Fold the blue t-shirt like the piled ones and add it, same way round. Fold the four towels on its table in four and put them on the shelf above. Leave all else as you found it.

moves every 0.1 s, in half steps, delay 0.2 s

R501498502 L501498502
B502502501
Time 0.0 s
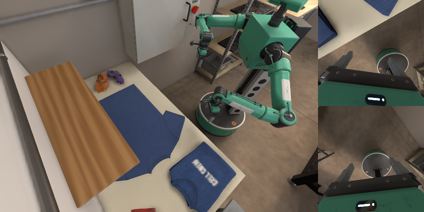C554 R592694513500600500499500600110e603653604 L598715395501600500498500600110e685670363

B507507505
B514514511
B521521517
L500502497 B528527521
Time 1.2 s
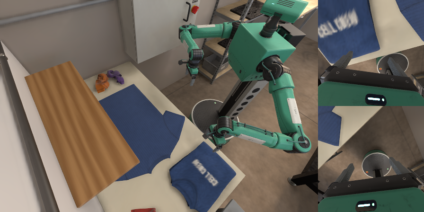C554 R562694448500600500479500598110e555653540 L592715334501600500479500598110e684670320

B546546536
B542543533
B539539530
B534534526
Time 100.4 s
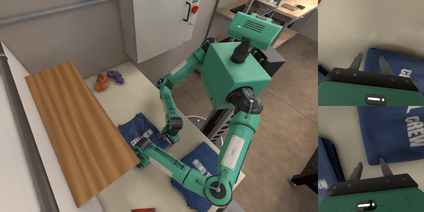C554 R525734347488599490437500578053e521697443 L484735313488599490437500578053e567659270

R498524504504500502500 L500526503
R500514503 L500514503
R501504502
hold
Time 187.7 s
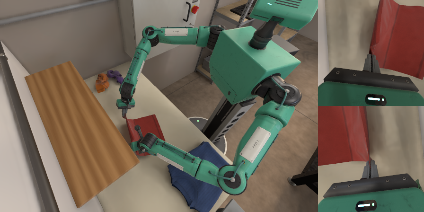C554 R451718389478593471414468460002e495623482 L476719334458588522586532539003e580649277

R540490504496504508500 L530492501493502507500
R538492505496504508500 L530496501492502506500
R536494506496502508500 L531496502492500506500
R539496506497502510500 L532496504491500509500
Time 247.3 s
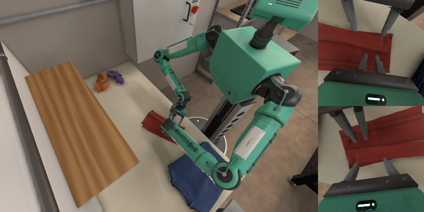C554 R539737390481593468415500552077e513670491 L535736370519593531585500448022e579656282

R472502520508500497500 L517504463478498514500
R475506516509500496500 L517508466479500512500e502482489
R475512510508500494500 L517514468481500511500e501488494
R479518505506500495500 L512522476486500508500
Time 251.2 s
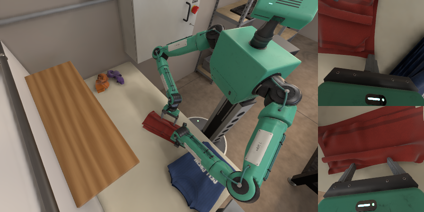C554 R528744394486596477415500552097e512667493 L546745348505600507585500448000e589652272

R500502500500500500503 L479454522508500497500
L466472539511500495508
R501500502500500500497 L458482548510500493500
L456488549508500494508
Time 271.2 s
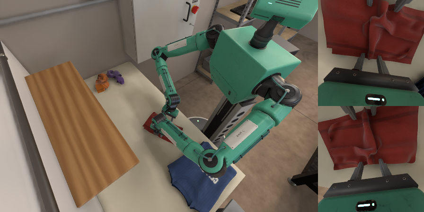C554 R528742394492599485412500548048e510665489 L513743365503600505588500452038e566655295

hold
R502500499 L503502500
R502502499 L503504500
R502504499 L503506500
R500506500 L501504502
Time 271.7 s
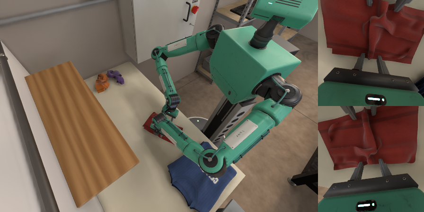C554 R528742394492599485413500548048e510666489 L513743365502600505588500452038e566655295

R500506500 L501504502
R502504499 L503504500
R502504499 L503506500
R502504499500500500490 L503506500500500500495
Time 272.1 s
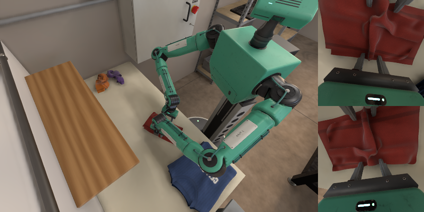C554 R527743394492599485413500548048e510666489 L513744365502600505588500452038e566656295

R502506499500500500490 L503504500
R502506499500500500490 L503506500
R503506500500500500504
hold
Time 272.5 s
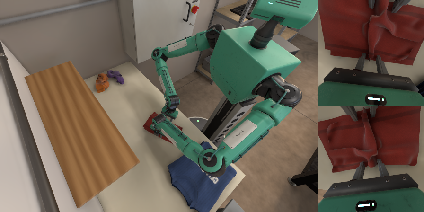C554 R527744393492599485412500548038e511667488 L513745365502600505588500452033e566656296

L500504500
R500506500500500500490 L503504500500500500493
R500506500500500500490 L503504500
hold
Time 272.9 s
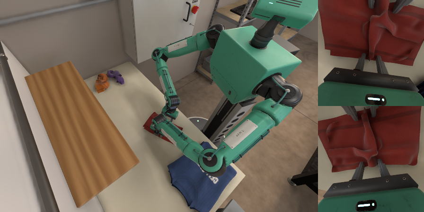C554 R527744393491599485412499548042e511667488 L513745365503600505588500452033e566656296

R501504502499500498504
R501504502499500498496 L502504499500500500495
hold
hold
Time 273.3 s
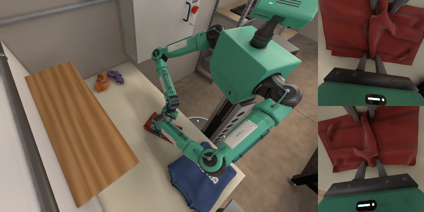C554 R527744393491598485412499548036e511667488 L513745366503600505588500452022e566656296

hold
R503506500499500498493 L502504499500500500495
hold
R503504500500500500493 L503504500500500500495
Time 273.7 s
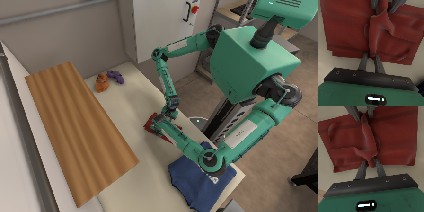C554 R527744393491598485412500548023e511667488 L513745366503600505588500452018e566656296

hold
R501506502500500500493 L502506499500500500495
hold
R501504502502500499497 L502504499
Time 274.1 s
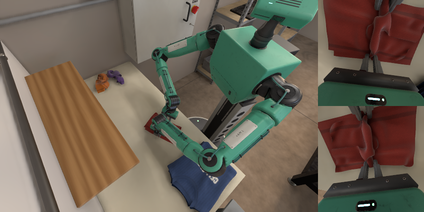C554 R527744393491598485412499548010e511667488 L513745366503600505588500452011e566656296

hold
R501506502
hold
hold
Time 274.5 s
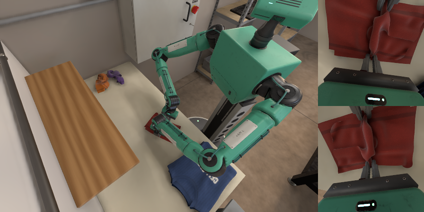C554 R527744393491599485412499548007e511667488 L513745366503600505588500452011e566656296

hold
hold
R501504502
L502506499
R501506502
L502504499
hold
hold
hold
R501504502
hold
R501506502
hold
L502506499
hold
hold
L502504499
hold
R501504502
hold
hold
R501506502
L502506499
hold
hold
L502504499
hold
hold
R501504502
L502506499
hold
R501506502 L502504499
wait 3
L502506499
hold
hold
L502504499
R501504502
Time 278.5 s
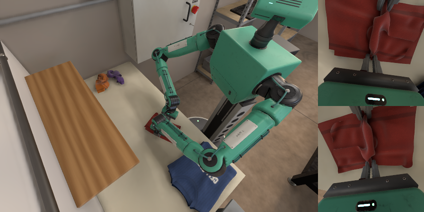C554 R527744393491599485412499548007e511667488 L513745366503600505588500452011e566657296

hold
R501506502
hold
L502506499
hold
L502504499498500501495
hold
R501504502
L503506500
R501506502
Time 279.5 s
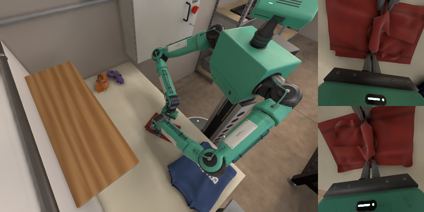C554 R527744393491599485412499548007e511667488 L513745366502600505588500452005e566657296

hold
L502504499
hold
hold
R501504502 L503506500
hold
R501506502
L502504499
hold
hold
hold
R501504502 L503506500
hold
R501506502
L502504499
hold
hold
hold
L503506500
R501504502
hold
R501506502 L502504499
hold
hold
hold
R501504502
L503506500
R501506502
hold
L502504499
hold
hold
hold
R501504502 L503506500
hold
hold
R501506502 L502504499
hold
hold
hold
L503506500
R501504502
hold
R501506502 L502504499
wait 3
R501504502
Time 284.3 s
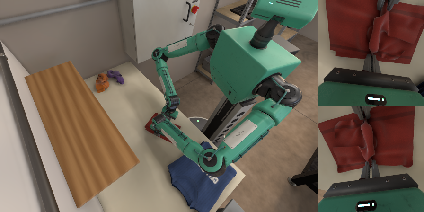C554 R527744393491599485412499548007e511667488 L513745366502600505588500452005e566657296

L503506500
R501506502
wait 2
R501490502499500498500 L502488499
R501474502 L502472499
R501462502 L502462499500498500500
R504458502 L504460499
R503458500498498501500 L503458500
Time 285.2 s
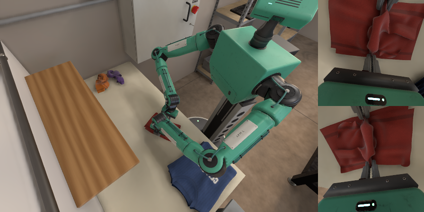C554 R527740393492599485412500548007e510665489 L513741365503600505588500452004e566655294

R500460500 L500458500500498500500
R500460500500496500500 L502460499502498499500
R498460501 L502460499502496499500
R497460500500496500500 L500458497503496498500
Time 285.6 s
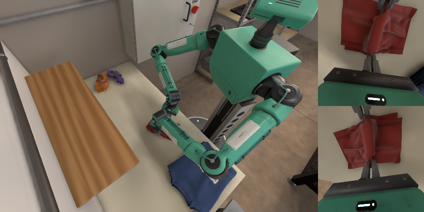C554 R527731393492598484411500546007e508662490 L513732365503600505589500453004e566651292

R496460498500494500500e486474498 L501458494503496498500
R496462498500494500500 L501462494503494498500
R494464499500496500500 L500464497
R497476500 L502476499
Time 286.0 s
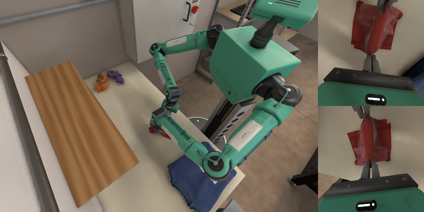C554 R526724393493598484410500544007e506658491 L513725364504600507590500456004e566648290

hold
hold
R503500500 L502500499
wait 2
R503500500
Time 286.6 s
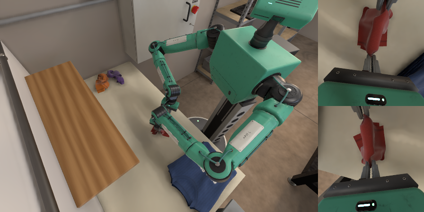C554 R525720393493598484410501543007e505656491 L512721364504600508590500457004e567646289

hold
hold
hold
hold
hold
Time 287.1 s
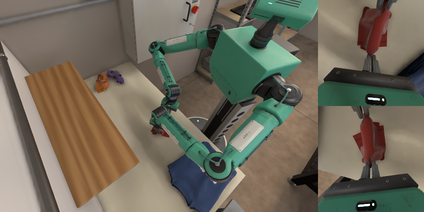C554 R526720393493598484410501543007e505656491 L512721364504600508590500457004e567646289

hold
R496474498501492502500 L502474496503492500500
R489450495501484502500 L502448489503484500500e504474482
R487438492500480500500 L502438486503480500500
R484442492500480500500 L503440488504480499500
R481444491501480502500 L504444485504478499500
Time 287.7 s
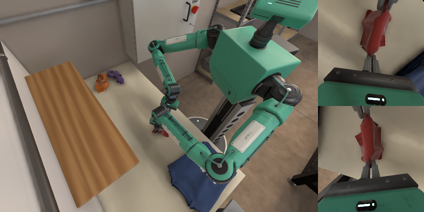C554 R524713392494598484407500536007e503651490 L512714362503600509593500464004e568642285

R480446490501478502500 L505446484504476499500
R479448488500474503500 L507450483503474500500
R476454488501472504500 L508454484504472502500
R475458486501470504500e487464489 L510458483505470504500
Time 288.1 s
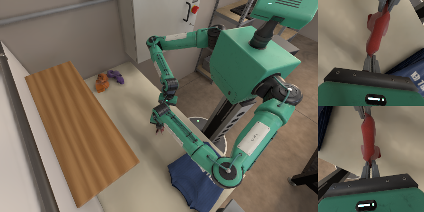C554 R520702390496598483402500520007e500643489 L513703359502599513598501481004e572638280

R476458483501470504500e488464487 L510458483505470504500
R476462483501470504500e489468485 L510462483504470505500
R477468485501470504500 L511468485504472505500
R477472485499470506500 L511472487502470503500
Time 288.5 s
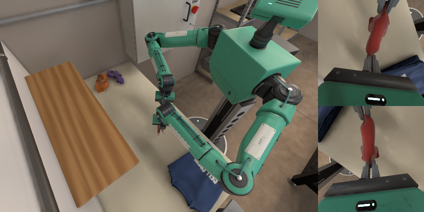C554 R515694387497598483400497501007e498637488 L514695356497599515600503500004e576636276

R478476486498470504500 L511476492501470502500e514486485
R482478488500470503500 L512478496500470503500
R482480488500470503500 L512480496500470503500
R482484488498470504500 L516484498500470503500
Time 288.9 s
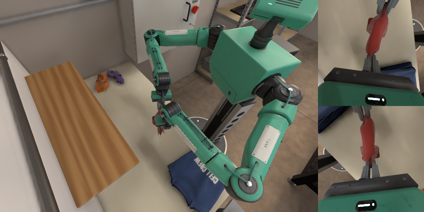C554 R509688384498598482403494478007e497633486 L516689353490598516597506522004e580633272

R485488489498472504500 L514486499500472503500
R493492493500482503500 L510492503500484503500
L504496502
hold
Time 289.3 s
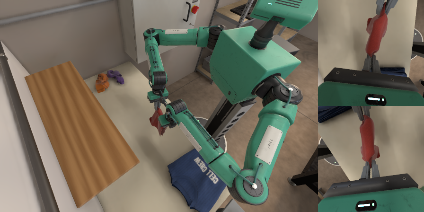C554 R505684381500598481411491456007e496630484 L519685352485598512589509545004e582632270

hold
hold
hold
R501496502 L503496500
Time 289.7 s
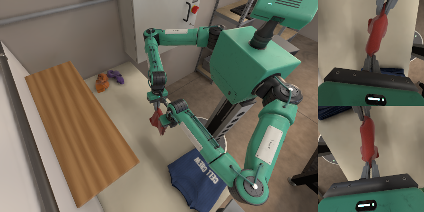C554 R505684381500598481411491455007e496630484 L519685352484598512589509545004e582632270

R501486502e499488498 L503488500500498500500e498488501
R503474500e499474498 L501474502e498474501
R503462500e500464497 L502462503e498464501
R503452500e500458497 L504452502e498458501
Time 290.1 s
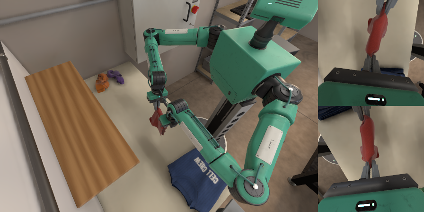C554 R505682381500598481411491455007e496627484 L519683352484598512589509546004e582629270

R503442500e499452498 L503444500e498452501
R503446500e499454498 L503446500e498454501
R501454502e499458498 L501454502e498458501
R501462502e500462500 L501460502e498462501
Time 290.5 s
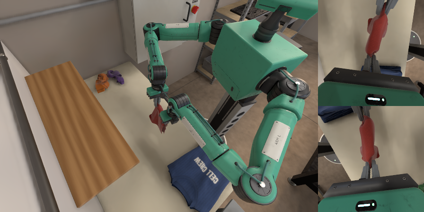C554 R505672381500598481411491455007e496617484 L519673353484598512589509546004e582619270

R501460502e500462500 L501460502e498462501
R503456500e499460498 L503458500e498460501
R503458500e499464498 L503460500e498464501
R503466500e500468497 L503464500e498468501
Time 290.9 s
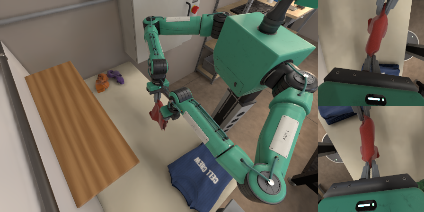C554 R505663381500598481411491455007e496608484 L519664353484598512589509546004e582610270

R501466502e502468499 L501464502e498468501
R501460502e502462499 L501460502e498462501
R503454500e500458500 L501456502e498458501
R503456500e499458498 L503456500e498458501
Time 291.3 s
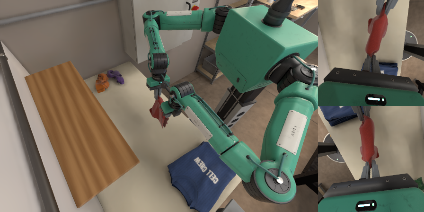C554 R505655381500598481411491455007e496601484 L519656353484598512589509546004e582603270

R503460500e499462498 L503460500e498462501
R503464500e500466500 L503464500e498466501
R503468500e502468499 L501468502e500468503
R501476502e502474499 L501476502e500472503
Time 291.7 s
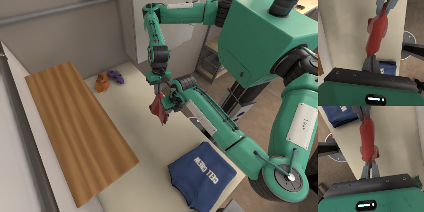C554 R505647381500598481411491455007e496592484 L519648352484598512589509545004e582594270

Re500486497
hold
L503498500
hold
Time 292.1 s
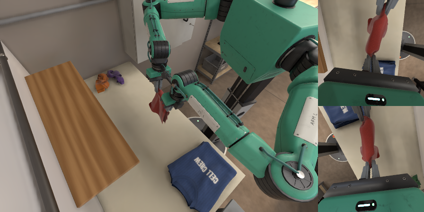C554 R505643381500598481411491455007e496589484 L519644353484598512589509545004e582591270

hold
hold
B504501501
B512504502
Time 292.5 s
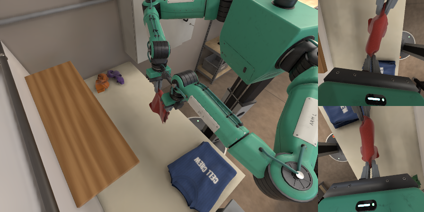C554 R505643381500598481411491455007e496588484 L519644352484598512589509545004e582591270

B523507504
B533510507
B541513509
B545515509
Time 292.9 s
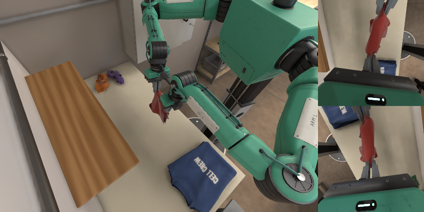C554 R500642376500598481412491454007e488589476 L515643348484598511588509546004e576591264

B546515509
B544514509
B538512507
B531509506
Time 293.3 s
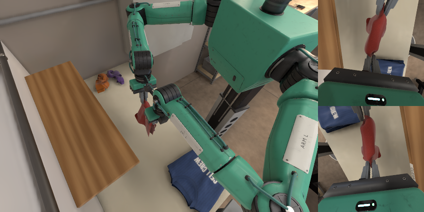C554 R484643358501598481413491452007e470588460 L500644331484598512587508549004e565591250

B521506504
B511503502
hold
hold
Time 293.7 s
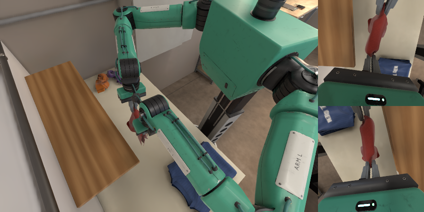C554 R476643349501598481414491451007e462588452 L492644321484598511586508550004e559591243

hold
hold
hold
hold
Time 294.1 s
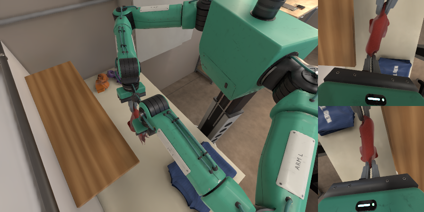C554 R477643350501598481414491451007e462588452 L493644322483598511586509550004e559591243

hold
L505496504
hold
hold
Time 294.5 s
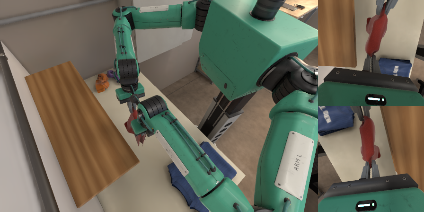C554 R476643349501598481414491451007e462588451 L492644321484598511586508550004e559591243

hold
hold
hold
hold
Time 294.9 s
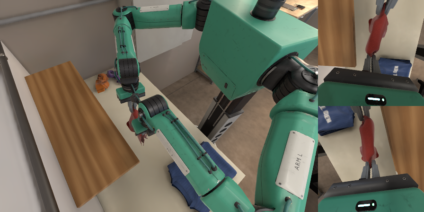C554 R476643349501598481414491451007e462588451 L492644322484598511586509550004e559591243

hold
hold
hold
hold
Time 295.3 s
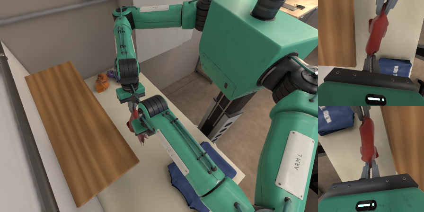C554 R476643349501598481414491451007e462588451 L492644322484598511586509550004e559591243

hold
hold
hold
hold
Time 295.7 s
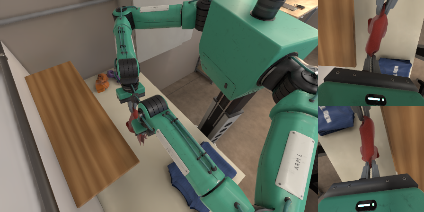C554 R476643349501598481414491451007e462588451 L492644322484598511586509550004e559591243

R495500484498494501500 L502500486500494503500
R489502464496490505500 L502502472496490505500
R486506456495488506500 L500506466495488506500
R482508458495486506500 L497506468495488506500
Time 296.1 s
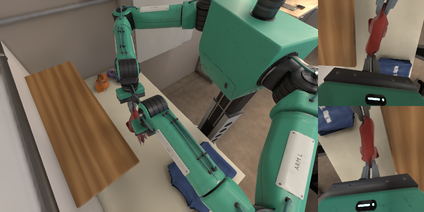C554 R475643347501598480415490448007e461589448 L492644320482598510585510552004e561591242

R479508464495486506500 L491508470495488506500
R477508468495488506500 L484508475496488505500
R473512473498492504500 L479512478498490504500
R470516475 L475514479498494501500
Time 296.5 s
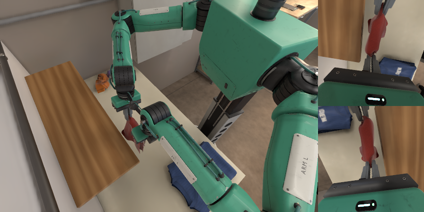C554 R471645338499597477421485441007e461590443 L490646313477597505579515559004e564591240

R471518477502498499500 L474516477502498499500
R472518478 L472518478503500498500
R472514478502500499500 L471516477
R471510477502500499500 L468510476500500497500
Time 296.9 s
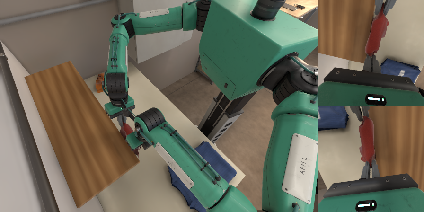C554 R464649332499597477423485438006e462592437 L484650307477597504577515562004e564593241

R470504475 L468504476
R468502476e502496469 L467500475
R467500475 L467500475
R467500475 L467500475
